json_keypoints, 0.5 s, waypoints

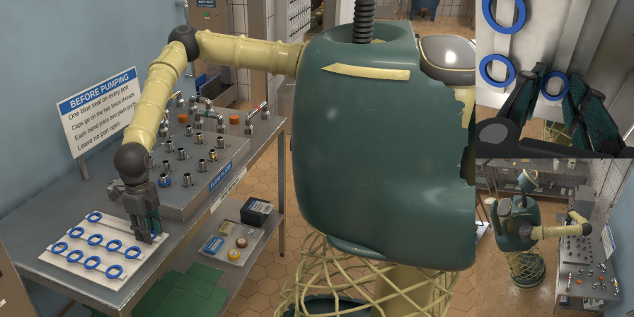R 563 200 27, 0 0 -100, -19 -98 0, 33. Base. Camera 51 925 750, 27 -81 -51, -96 -28 -6
{"arm": {"points": [563.9, 200.9, 146.9, 568.4, 226.6, 26.8, 558.2, 174.3, 27.1]}, "base": [0.0, 0.0, 0.000]}

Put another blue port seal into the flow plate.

{"arm": {"points": [561.4, 182.0, 234.3, 565.7, 207.4, 114.2, 555.8, 155.7, 114.4]}}
